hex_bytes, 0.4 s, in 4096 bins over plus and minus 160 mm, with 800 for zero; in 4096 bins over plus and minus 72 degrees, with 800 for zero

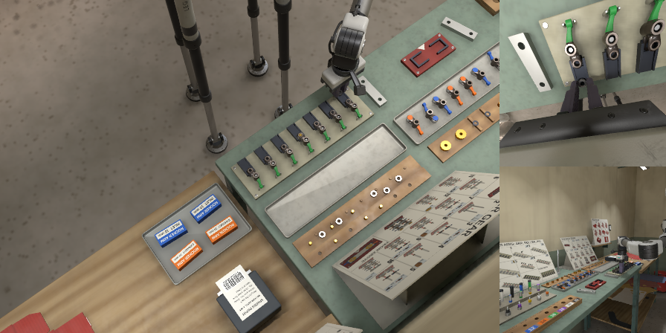R 175 1350 767, -1 100 0, -81 0 -59, 16. Base. Camera 2236, -5 93 37, 100 5 0

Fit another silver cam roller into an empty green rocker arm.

921802808800800800E0A800800800
